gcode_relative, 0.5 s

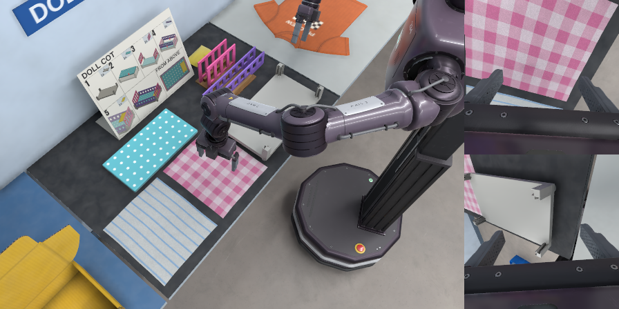R 430 -273 179, 5 56 -83, -22 -80 -56, 110. L 562 298 125, 0 0 -100, -99 15 0, 110. Base. Camera 329 873 1203, 16 -49 -86, -95 -31 0

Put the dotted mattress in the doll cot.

T1 G91 G1 X18.9 Y128.1 Z5.3 A0.7 B-8.7 C27.0 S110.0
T2 G91 G1 X0.3 Y0.7 Z-0.4
